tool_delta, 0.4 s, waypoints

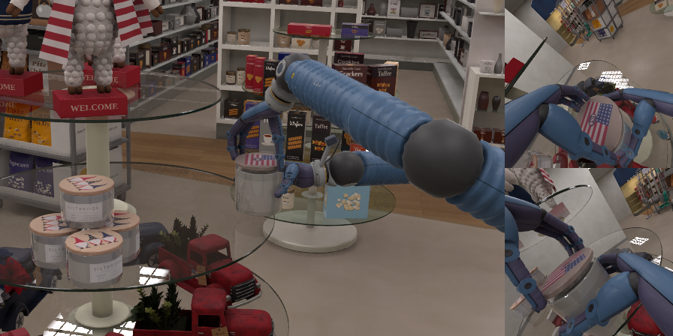R 34 514 1472, -65 17 -74, -75 0 66, 106, tips 15 -20 141, 22 100 142, 5 101 142, -12 103 138. L 39 450 1475, 1 100 0, 75 0 -66, 105, tips 15 15 142, 23 -106 141, 6 -106 142, -11 -101 137. Camera 588, 1 30 95, 100 -4 0

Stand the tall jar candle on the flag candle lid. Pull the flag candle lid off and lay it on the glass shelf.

R502500499500500500485t504540506i499468498m501480498r500492501 L500501480500500500486t502459501i498531500m500518499r501508500
